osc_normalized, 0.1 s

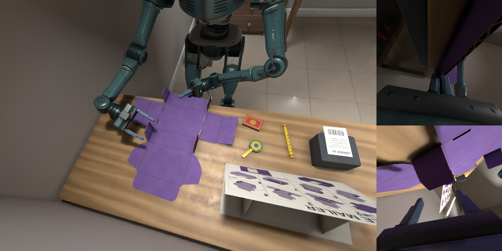R 622 -151 102, 17 92 -36, -96 24 15, 80. L 368 -89 6, 69 -73 0, 1 1 100, 3. Base. Camera 871 192 726, -42 -24 -88, -27 95 -13

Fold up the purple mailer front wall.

[0.000, 0.000, 0.000, 0.000, 0.000, 0.000, -0.45, 0.002, 0.000, 0.010, 0.005, 0.051, -0.004, 1.00, 0.000, 0.000, 0.000]
